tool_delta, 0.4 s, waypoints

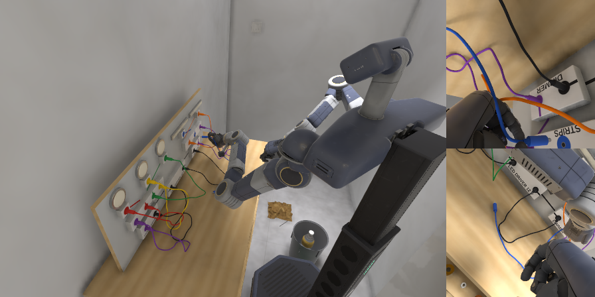R 247 734 885, 2 99 13, -99 0 12, 11, tips 17 28 106, 17 66 108, 6 43 74, -10 40 66, -22 40 59. L -63 712 1075, -80 -10 59, -16 -91 -37, 0, tips 17 -37 107, 19 -52 109, 6 -45 63, -10 -43 56, -22 -42 51. Base. Camera 878, 1 59 80, 100 -2 0

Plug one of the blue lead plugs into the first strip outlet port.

R500500500t500500500i500500500m500500500r500500500l501500500 L495499493501480501500t501494497i501506496m500500500r500500500l501501501 B500500500
